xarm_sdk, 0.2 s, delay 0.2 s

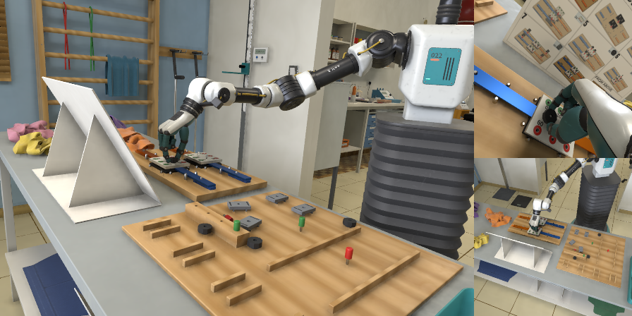R 456 -705 58, 0 0 -100, 87 -49 0, 8, tips 8 32 124, 17 65 126, 6 45 69, -10 42 62, -22 40 56. Base. Camera 1320 -193 315, -91 -33 -24, -36 93 7
arm.set_servo_cartesian([456.3, -705.0, 58.3, -180.0, 0.0, 60.5])
arm.set_gripper_position(73)
arm.move_thumb(7.6, 31.7, 123.6)
arm.move_index(16.9, 65.0, 125.5)
arm.move_middle(6.4, 44.9, 69.3)
arm.move_ring(-10.1, 41.5, 62.3)
arm.move_little(-21.7, 40.2, 56.1)
base.move(0.0, 0.0, 0.0)

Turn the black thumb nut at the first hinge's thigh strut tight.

arm.set_servo_cartesian([455.6, -705.3, 58.7, -179.9, 0.0, 60.1])
arm.set_gripper_position(148)
arm.move_thumb(17.5, 25.2, 124.6)
arm.move_index(14.3, 70.3, 125.6)
arm.move_middle(6.4, 44.8, 69.4)
arm.move_ring(-10.2, 41.5, 62.6)
arm.move_little(-20.9, 40.3, 55.2)
